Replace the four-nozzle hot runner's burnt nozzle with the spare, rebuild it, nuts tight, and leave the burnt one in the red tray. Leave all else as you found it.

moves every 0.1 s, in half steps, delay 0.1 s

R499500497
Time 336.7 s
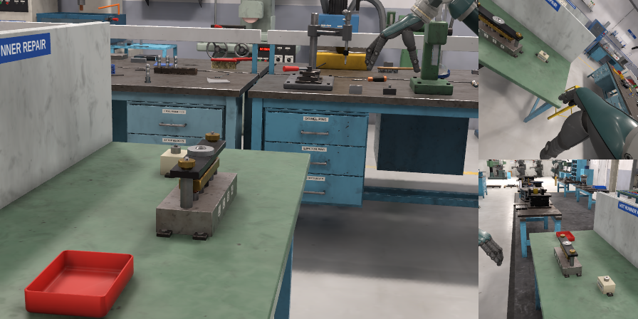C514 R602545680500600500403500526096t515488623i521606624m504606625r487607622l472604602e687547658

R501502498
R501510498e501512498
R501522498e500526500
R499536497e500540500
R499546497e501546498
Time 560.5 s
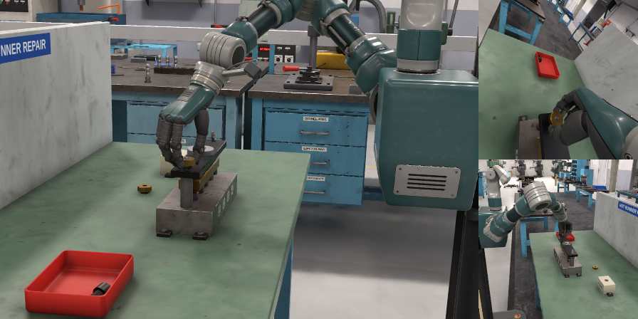C514 R478578559500600499421500439022t517528624i521567626m504565625r488559621l472561610e545490628

R501498498501576498500e520426390
R501500498501584498500e494472437
R501500498501590498500e469504471
R499500497501600498500t501520494e446522478
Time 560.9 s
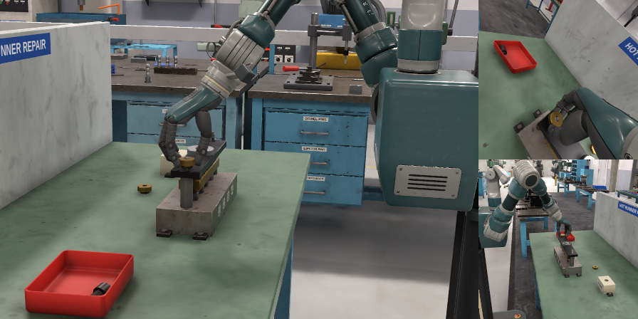C514 R478578559500600500401500489022t517528624i521567626m504565625r488559621l472561610e545481613

R498500499501612498500e426538475
R498500499501620498500e411554472
R498502499501622498500i500486496m500496499e403570474
R498502499501620498500e406580474
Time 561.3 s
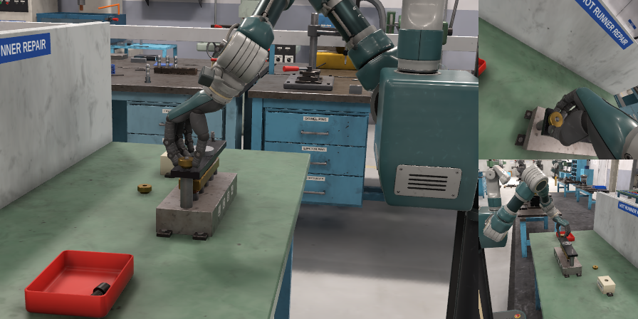C514 R478578558500600499421500561023t516527625i521566626m504564625r488559621l472561610e529490607

R499502502501620498500
R499502502500622496500t504519494i499488496
R499500502499622497500i499490497e468518438
R499500502499614497500t505518495m501497499
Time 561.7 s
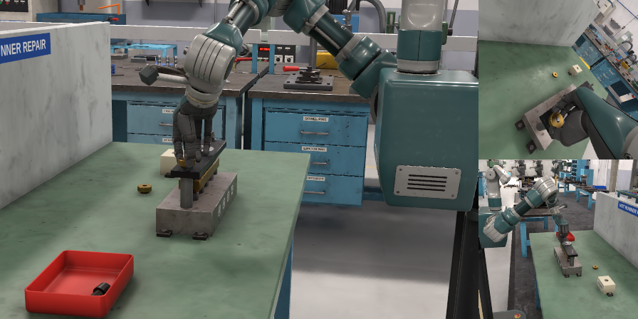C514 R478578559500600499491501600023t514527624i522565625m503564625r488559621l472561610e518499598

R499500502501604498500e483512459
R499502502501588498500t504513497i499493498m500497499e506484442
R499500502500558500500t501504499i500498499m500499499e517472442
R499498502499528502500t500499500i500501500m499500500r500501500l500501500
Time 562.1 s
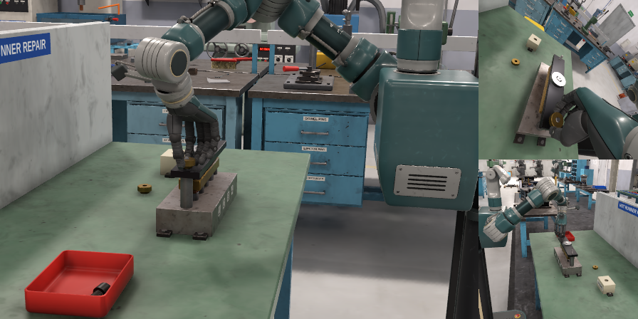C514 R478578559501600500554499584023t513526624i522565626m504565625r488559621l472561610e518497587

R498500503497510501500t501498500i500501500m500501500r500502500l500502500e505494489
R499500502497492501500t501498500i500502500m500502500r500503500l500503500e499500502
R501500498499450502500t501498500i500503500m500502500r500503500l500503500e502500520
R502500497499408502500t501495500i500506500m500506500r500508500l500508500
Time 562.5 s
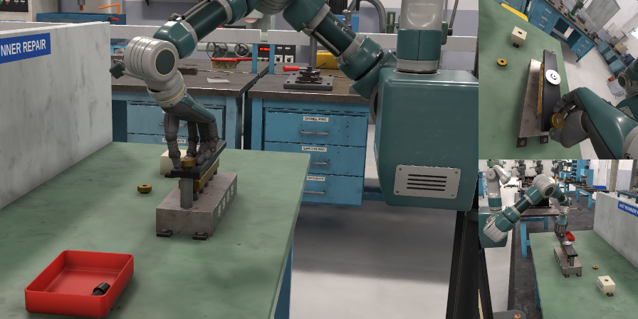C514 R478578559500600499556500583029t513523624i522567626m503567626r488562621l472563610e519496588

R503500495500384500500t501496500i500506500m501507499r500511500l500512500
R505498496500378500500t501498500i499504500m501505500e517490560
R505500496500378500500t501500500e507510590
R502500497499380502500e510520603
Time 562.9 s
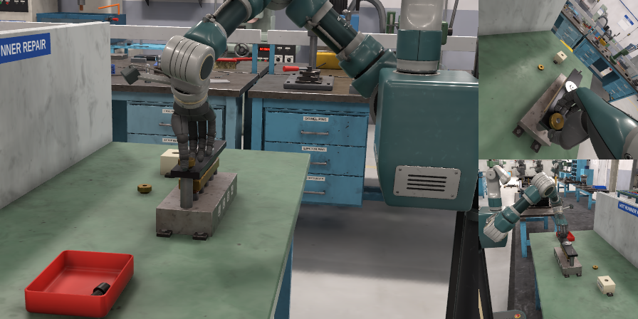C514 R478578559501600500481501598039t514520624i521573626m504574625r488573621l472575610e522495600

R502502497498380503500m500499500
R504498498498380503500
R506498499499380502500e541524611
R504498498499382502500
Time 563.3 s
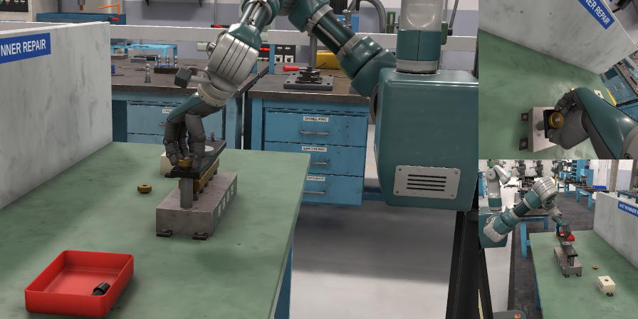C514 R478578559500600499414501552038t514520624i521573626m504573626r488573621l472576610e528499621

R504500498499382502500e545550609
R503500499498386503500
R502500501498398503500
R500500500499410502500e524554560
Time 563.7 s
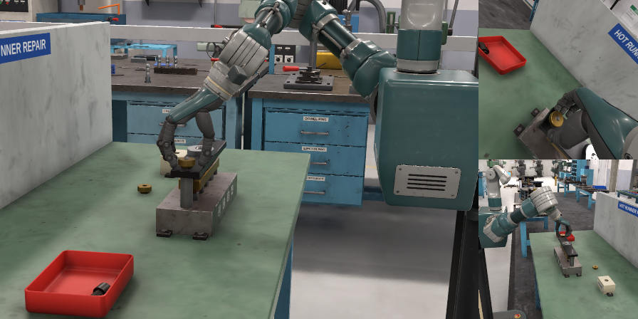C514 R479578559500600500403500474038t514520624i521573626m504573626r488573621l472576610e536510641

R499500497499416502500
R499498497499418502500
R499500502499418502500
R499500502499416502500
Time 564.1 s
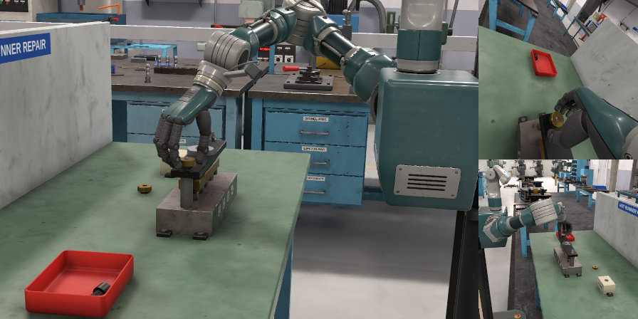C514 R479578559500600500434500425038t514520624i521573626m504573626r488573621l472576610e536521648

R500500500499408502500
R501500498499402502500
R501500498501392503500e441554465
R501500498501386503500
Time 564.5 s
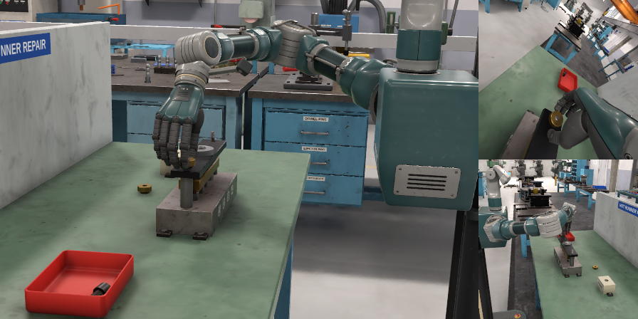C514 R479578559500600499491499400038t514520624i521574626m504573626r488573621l472576610e528534645

R501500498501380503500e426528430
R501502498502378501500
R501500498502378501500e433508411
R501500498502378501500t501502500i500498500m500498500r500499500
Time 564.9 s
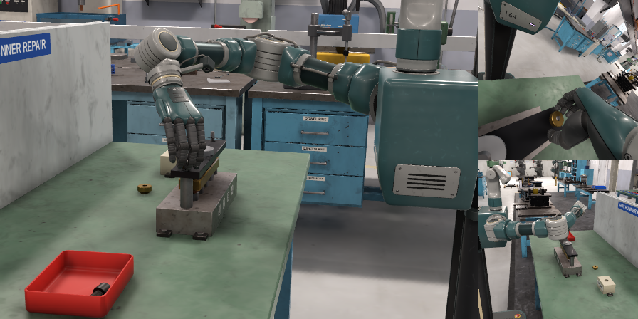C514 R478578560500600499567499426038t514520624i521574626m504573626r488573621l472576610e514538630

R498500499501378503500t501508500i500492500m500494500r500493500l500494500e452490408
R499502497502382504500t500510500r500490500l500490500e466460412
R500498500503416502500t500505500i500494500m500494500r500496500e483448437
Ri500499500m500494500r500496500
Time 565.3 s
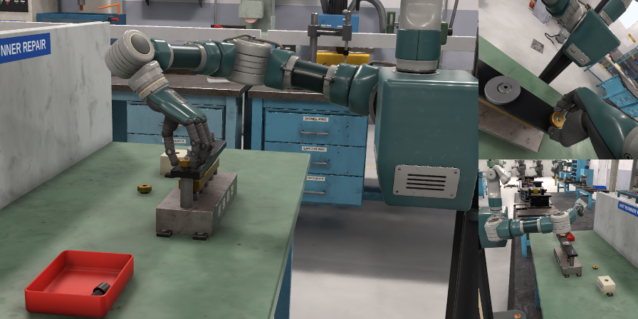C514 R478578559500600498600500498026t516527625i521567626m504568626r488566621l472568610e507533615

Rt499507498i500496499m500498499r500496500l501496499
Rt500516496i500492498m500498498
R499500497t500516495i500492498l500498500
R502500497502498501500t501516496i500491498m500495498r500498500l500499500
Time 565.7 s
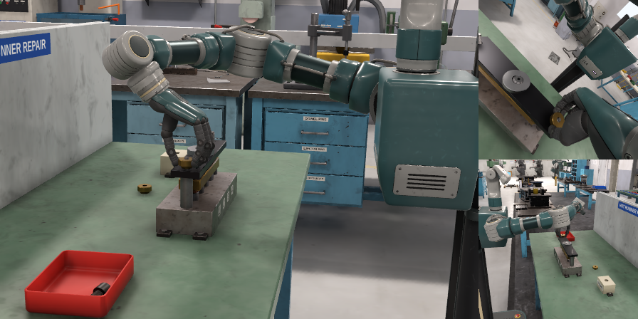C514 R478578560501600499600499505023t515528624i521566626m504567625r488562621l473563609e507532614

Rt501514496m501494498l500499500
hold
R501498498500518500500t500515496
R504500498500560500500e515500536
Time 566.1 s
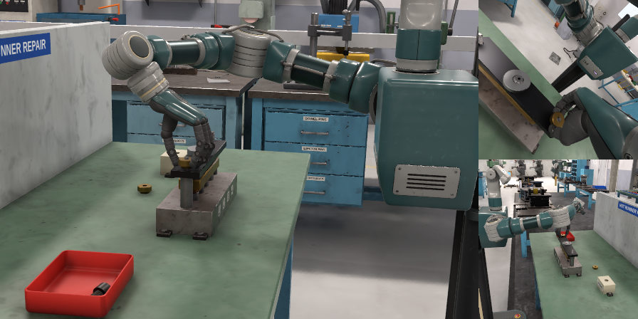C514 R478578560501600499600500506023t516528624i522565626m504567625r488560621l473563609e507532614

R504500498500600500500
R504498498500618500500t501516495i499491497m500494498e545496585
R502498497500620500500t502516495
R502498497501620498500t503518495i499490497m500493498e563486587
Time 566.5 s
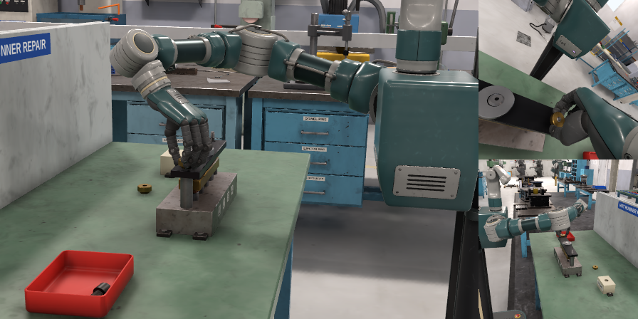C514 R479578560500600500582500443022t514529624i522565626m504568625r488560621l473563609e515531629

R500498496498620499500t503520494i498488497m500492498
R500498496500620500500e576468574
R500498496500618500500i499487496e575452557
R498498496500612500500m500491497
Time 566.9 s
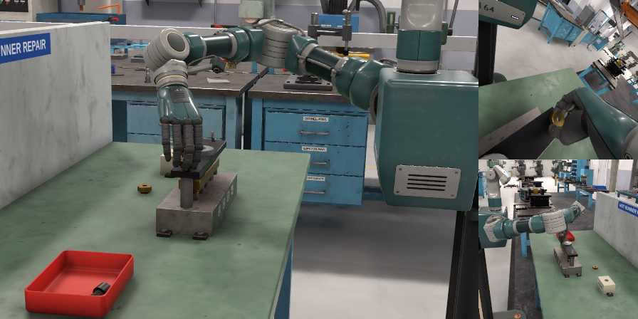C514 R479578559501600500514500401022t516530624i521566626m504568626r488560621l473563609e529525643

R498498496500606500500e564422514
R498498496500594500500
R498498496502584501500
R498498496502578501500e542374430
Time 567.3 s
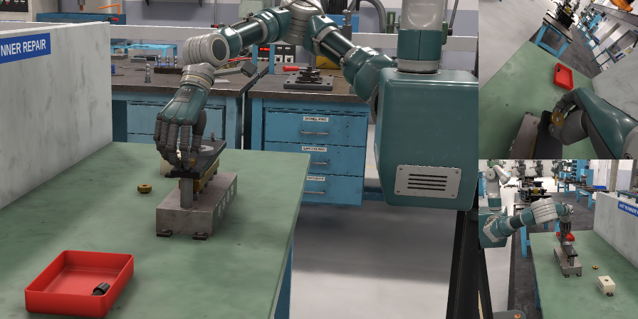C514 R479579558501600499447500415022t516529624i522565626m504567626r488560621l473563609e539508642

R499498497502576501500
R498498499502574501500e541362363
R497498501503574499500
R499498502501580498500e519432391
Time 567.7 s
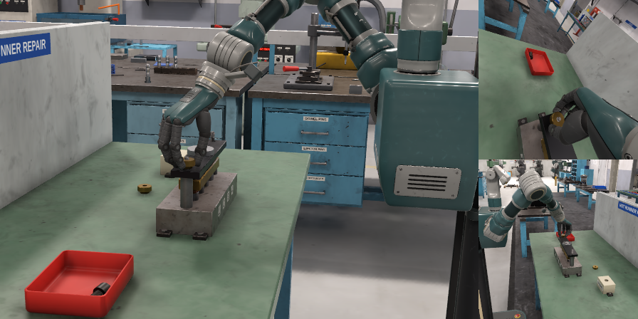C514 R479579558500600499412500452022t516529624i522565625m504567625r488560621l473563609e547482618

R499498502501588498500e492482445
R499500502501594498500e464512478
R497500501501604498500e443526478
R497500501501614498500e422540477
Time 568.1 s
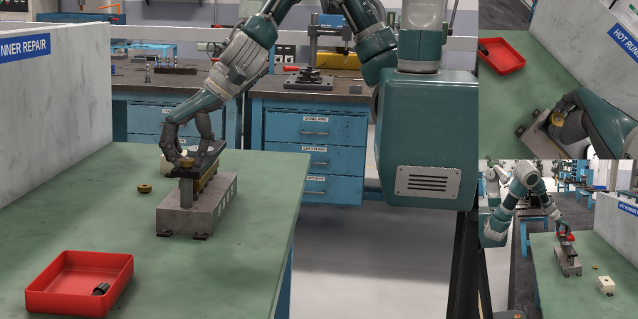C514 R478579558500600499401500510022t517529624i522565625m504566625r488560621l473563609e542482609

R499500502501620498500t500521493i498489497m501494498e409558476
R498500503502622497500e401574478
R500500504502622497500e409576471
R502500504502622497500t500520493i499490497
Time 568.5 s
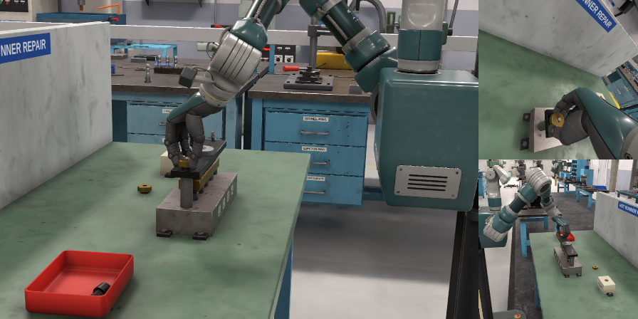C514 R477578558499600498439501579022t516528625i521564625m504566625r488560621l473563609e524494604

R502500504502622497500
R502500504500620496500e471520441
R505500503500612496500t503522493i499491497m500495498
R505500503499604497500e488506455
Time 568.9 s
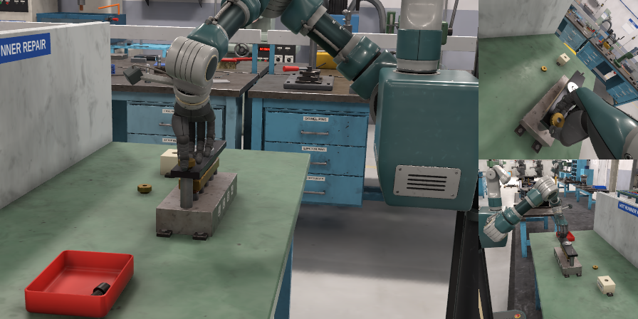C514 R477578559499600499517501599022t513528624i521563625m504566625r488560621l473563609e518499594

R504500500499582497500t502511497i500496499m500497499e504488448
R504498500498548499500t499500500i501500500m501500500e512480455
R504498498498520499500t500499500i500501500m500501500r500501500l500501500
Rt500498500i499502500m500501500r500502500l500502500
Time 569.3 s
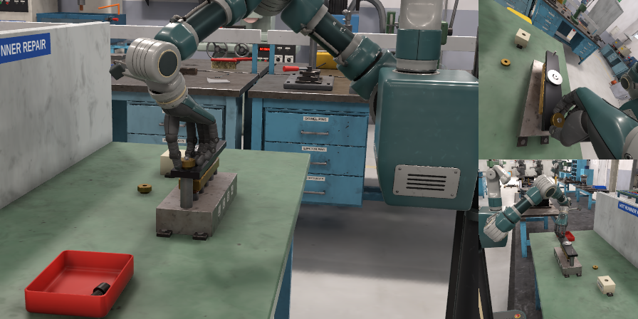C514 R477579559500600500559500580024t513526624i522564625m505567626r488560621l473563609e519496586

R504500498498476499500t500498500i499502500m500502500r500503500l500503500e496508514
R504500498500430500500t500498500i500503500m500503500r500504500l500504500e494512539
R505500496500394500500t501494500i500507500m500506500r500511500l500511500
R503500495499380502500m500504500r500510500
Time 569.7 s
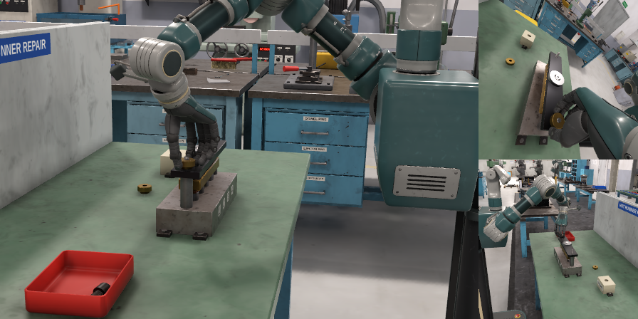C514 R478579559500600499535501594031t514523625i521567625m504570626r488564621l473567609e519497592

R503498495499378502500t501497500e521488560
R503498495499380502500t501500500r500503500e516504583
R502500497501380503500l500501500
R503500499501380503500
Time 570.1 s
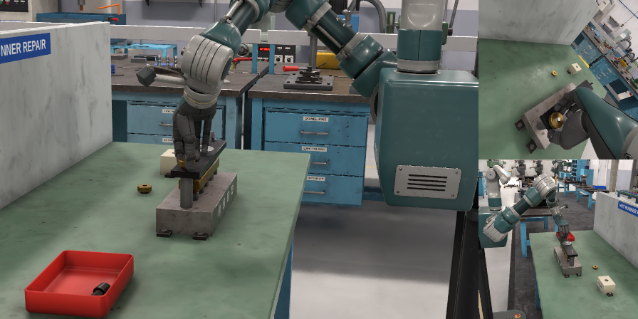C514 R478578558501600499453501589038t515520624i521573625m504573626r488574621l473575609e523496607

R504500498499380502500e539516607
R504498498499380502500
R504498498499382502500
R504500498499384502500e544556610
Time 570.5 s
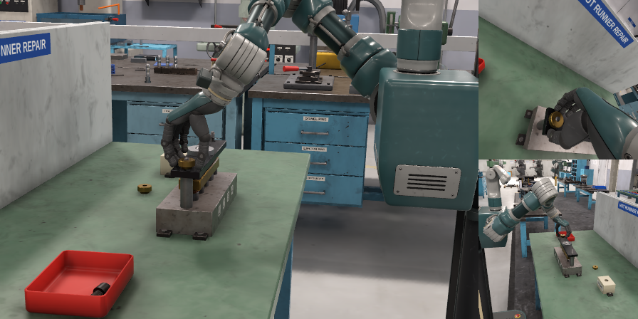C514 R478578558500600500403500525038t515520624i521573625m504573626r488574621l472576609e531502629

R503500499499390502500
R501500498498402503500
R500498500496414502500e522552554
R500498500497418501500
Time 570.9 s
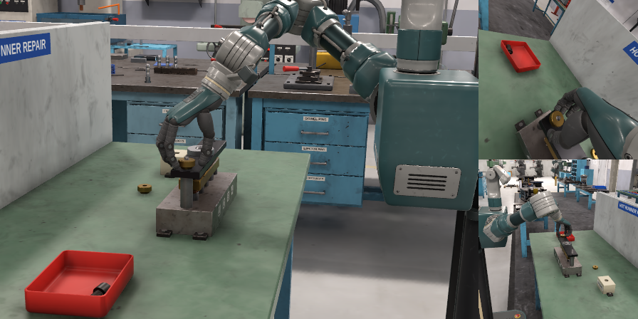C514 R479579558500600500411500454038t515520624i521573625m504573626r488574621l472576609e537513644

R498498499499418502500e495568535
R500500500499418502500
R499502502499414502500
R500500500501408503500
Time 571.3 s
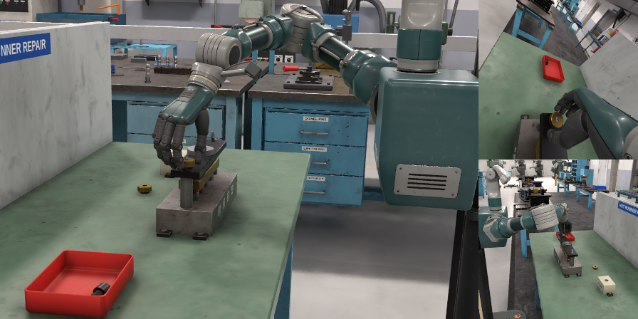C514 R479578559500600499449499414038t515520624i521573625m504573626r488574621l472576609e534526648

R501500498501402503500e453558480
R501500498502392501500
R501500498502384501500e432538443
R501500498499380502500e425524424
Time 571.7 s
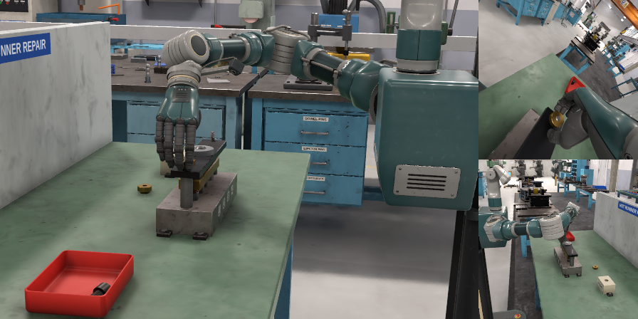C514 R479578559500600500517500401038t515520624i521573625m504573626r488574621l472576609e523536641

R501500498499378502500
R501500498501378503500e434510409
R499502497502378504500t500504500i500497500m500496500r500497500l500496500
R499500497502378504500t500509500i500491500m500494500r500492500l500491500e452476404
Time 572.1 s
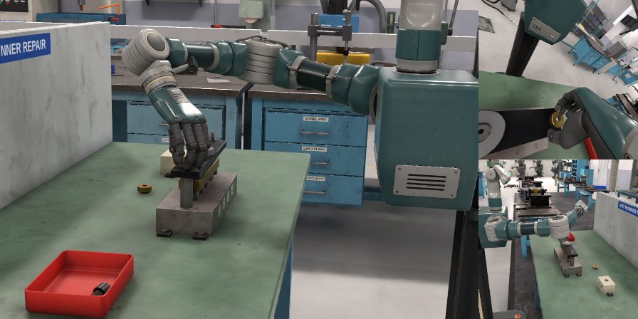C514 R478578559500600498584499446038t515520624i521573625m504573626r488574621l472576609e510539625

R499500497503388502500t500505500i500495500r500490500l500495500e471450415
R500498500503430502500t500499500i500495500m500494500r500495500l500495500
Rt500501500i500498500m500499500r500495500l500495500e497478479
R501500503502496501500t501510498i500493499m500498499
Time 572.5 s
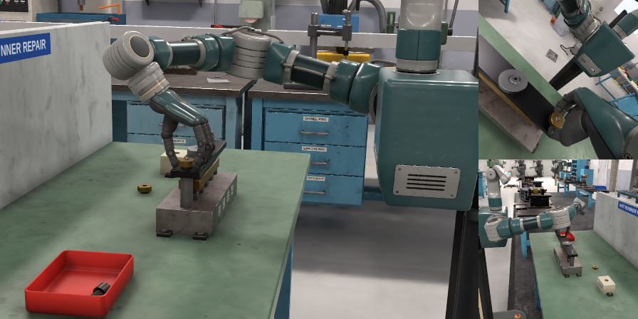C514 R478578559500600499600500506028t515524625i521568626m504567626r488565621l472568609e507532614

Rt501518495i500490497m500496498
Rt502521493i500489496m500494497
Rt501513497i500493498m500495498
R502498497i499493498
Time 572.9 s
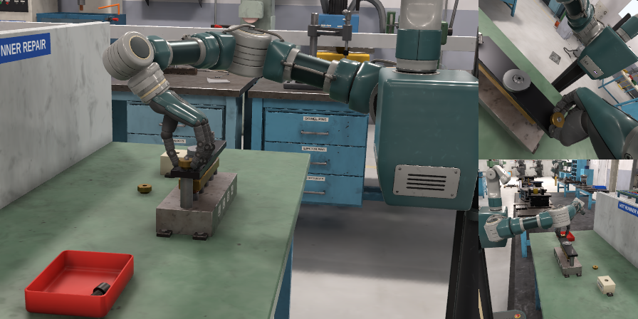C514 R478579560500600499600500506022t515529624i522565625m504568625r488562621l472564609e507531614

R502498497500526500500t501517495i499490497m500493498
R502498497500568500500t502519494e517504541
R504498498501600498500t501520493i499488496
R502498497501610498500t502523492i499487496m500492497e542494576
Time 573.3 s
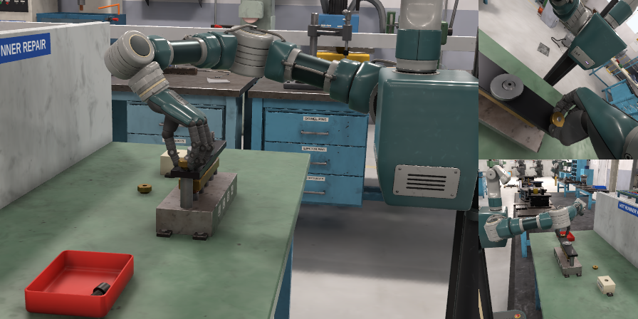C514 R478579560500600500595500468022t516530624i521566625m504568626r488562621l472564609e510532621

R502498497498610499500t501519493i499488496
R502498497500612500500t501517494e559486582
R500498496498612499500t501520493i499487496
R500498496500612500500t501523492i499485496m501491497e570472570
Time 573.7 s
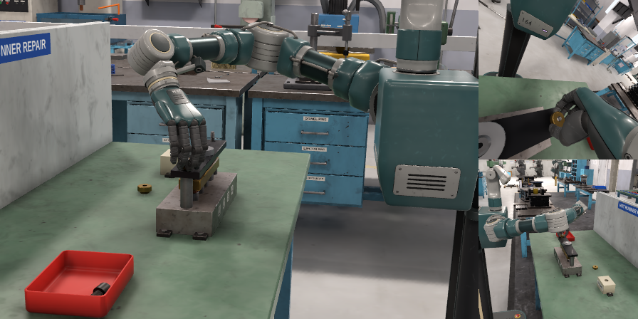C514 R479579559500600500547500411022t517530624i521566625m504568625r488562621l472564609e521529636

R499496497500610500500t501526490i499484495m501490497
R498496496500610500500e570440539
R498498496500604500500
R498496496499596502500t500526490
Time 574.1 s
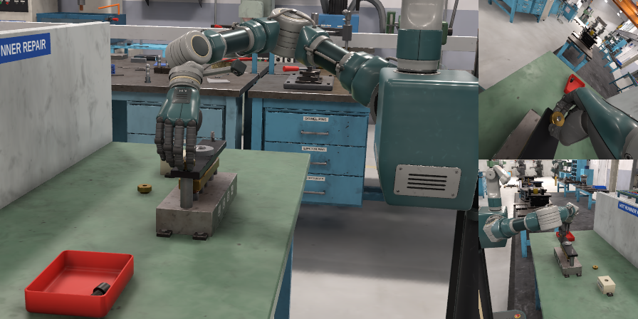C514 R479579559501600500474500403021t517530624i522566625m504567626r488562621l472564609e534519645

R498496496500588500500e547402475
R498496496502580501500
R498496496502574501500e539368409
R497496498502572501500
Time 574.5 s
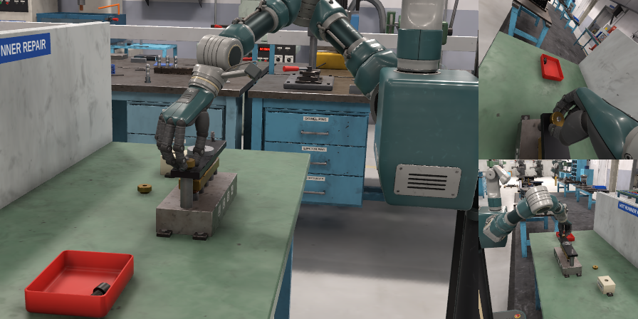C514 R479579558501600499426500433021t516530624i521565625m504567626r488562621l472564609e542497635

R498496499503572499500
R497496501503570499500e528414376
R497498501503570499500t501525490e507460424
R497498501503582499500t500519494i499489497m500492497e479500470
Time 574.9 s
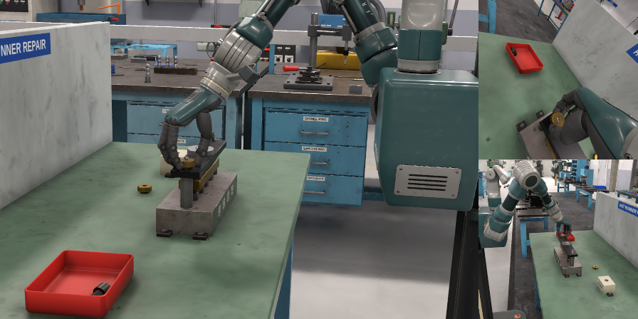C514 R479579558501600499403500474021t516530624i521565625m504567626r488562621l472564609e547480612

R496498502503598499500t500520493i499488496e451522488
R496498502503608499500e431536485
R496500502501612498500t500524491i499486495e425542472
R498500503502612497500t500527489i499485495m501491496e417554471
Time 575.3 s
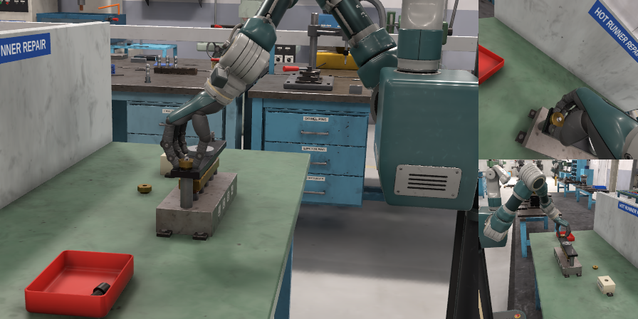C514 R478579558500600498410500543022t516529624i521564625m504567625r488562621l472564609e536485609

R501498503502612497500t501528489i499486495e411570477
R501500503502606497500e421564472
R502498504502600497500
R502498504502594497500
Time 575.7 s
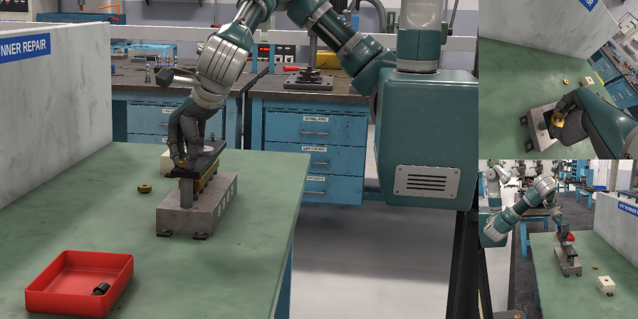C514 R477579558500600498461501592021t515529624i521564625m504567625r488562621l472564609e522496602

R502498504502594497500
R504498505501594498500e480514452
R505498503501592498500
R508498503501568498500t509528489i498488496
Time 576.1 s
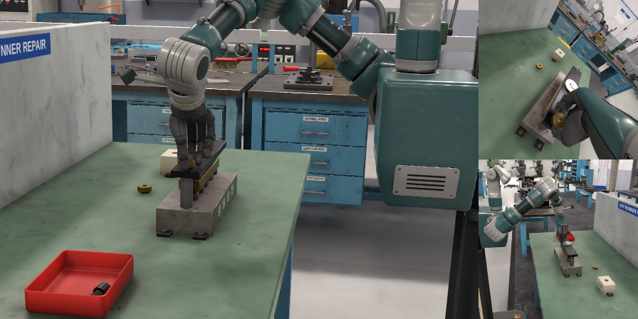C514 R477579558499600499523501597021t507529623i522562624m505569625r488562621l472564609e518499594

R509498501499534497500t513528490i498489496m500488496e493506489
R510498499499510497500
Rt516528489
hold
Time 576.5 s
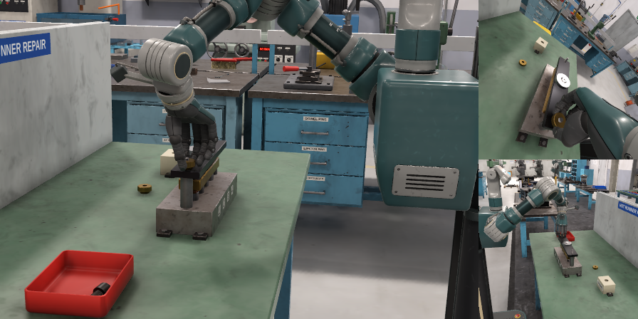C514 R477579559499600500536501593021t507529623i522562624m505569625r488562621l472564609e517499592

R507498500499510497500t517529489m499488496
R509498501499532497500e496504491
R509498501499546497500e506490468
R507498500498534499500t517529488e509486468
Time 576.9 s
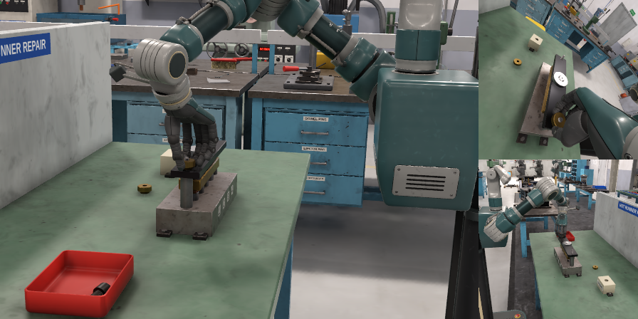C514 R477579559500600500551501586021t509529623i522562624m504569625r488562621l472564609e517499590

hold
R509498496499504497500t511529489i498486496m501485496r500499500l500499500
Rt494519493m501489497r500498500l500497500
Rt491507498i499489496m501490497r500496500l500496500
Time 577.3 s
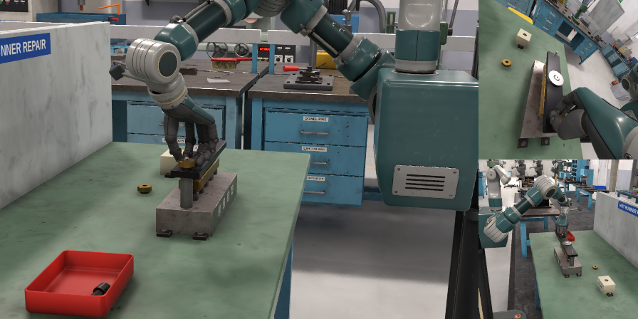C514 R477579561500600500557500582000t527552616i521558624m504563625r488561621l472563609e519497588

Ri499488496m501491498r500496500l500496500
Rt493500501i500491497m501494498r500499500l500500501
R503502488t491485506i500502500m500502500r500508501l500508501
Rt489471508i500512501m500509500r500510500l500512500
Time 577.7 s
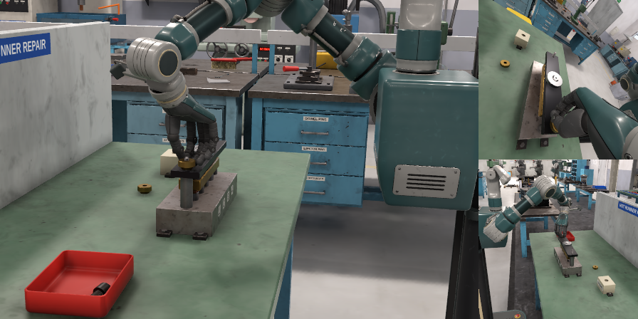C514 R478578561500600500557500582000t527552617i521559624m504563625r488560622l472563610e518497588

Rt488467508i500514501m500510500r500510500l501510499
Rt485462508m500508500r500509500l500509499
Rt483459506
Rt481457505m500501500r500504500l500503500
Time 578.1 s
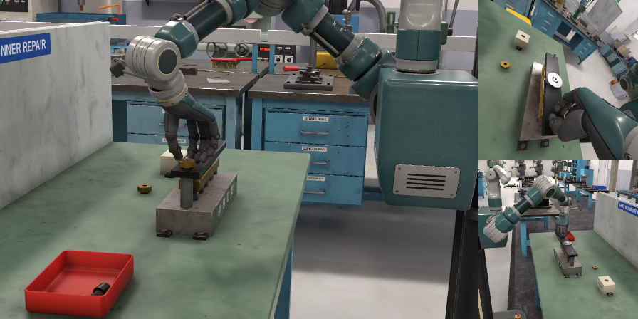C514 R477578560500600500557500582035t519523624i521573625m504573625r488572622l472575609e518497587

Rt490483500
Rt502506500
Rt505514501
Rt505512500
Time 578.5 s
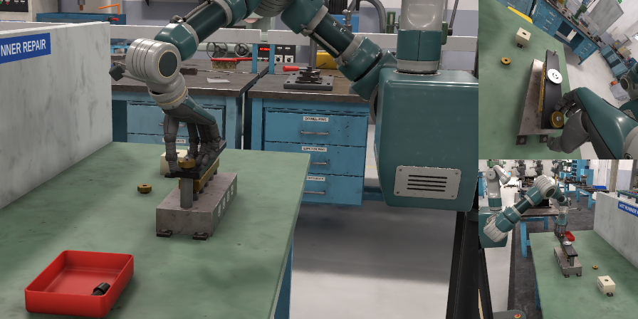C514 R478579559500600500556500583044t512514624i521573625m504574625r488574622l472576609e518497587

hold
hold
hold
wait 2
R501500498500470500500e495506518
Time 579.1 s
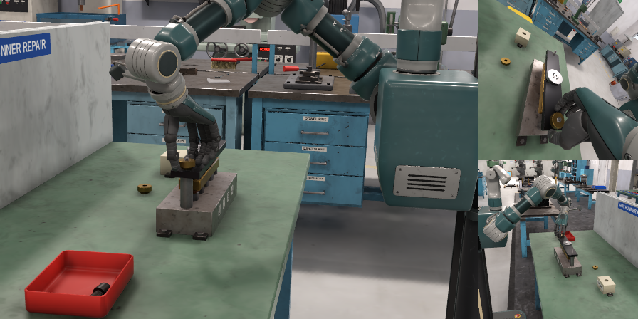C514 R478579559501600499556500583039t515520624i521573625m504574625r488574622l472576609e518498587

R502500497499426502500
R504498498499396502500
R505498496501388503500
R503500495501386503500e516498565
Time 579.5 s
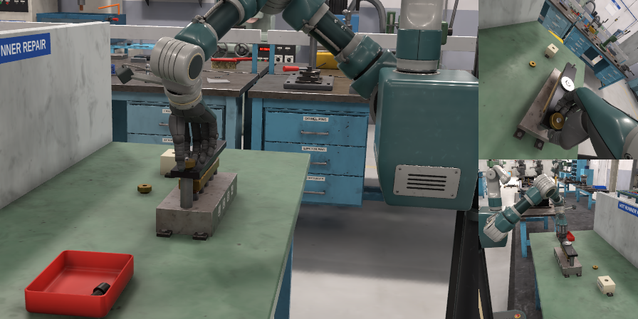C514 R478579559500600499499501600039t515520624i521573625m504574625r488574622l472576609e521495594

R503500495499386502500e511512587
R504502498500388500500e507530606
R504500498499388502500i500499500m500499500r500498500l500499500
R504500498499388502500t500506500i500494500m500493500r500493500l500493500
